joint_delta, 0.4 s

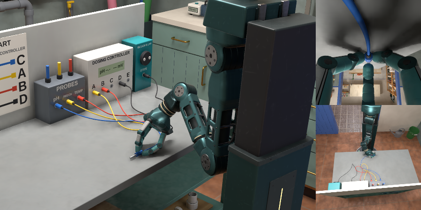R joints 11 -7 137 32 -101 -143, 326 111 19, -14 72 -68, -91 17 37, 13, tips 0 -15 151, 14 8 152, -11 6 151. Torso joints 619. Base. Camera -918 1075 849, 71 -59 -39, -62 -78 4

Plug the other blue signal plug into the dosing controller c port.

R504588550509419608487t500505498i493496496m504498498 B500500500
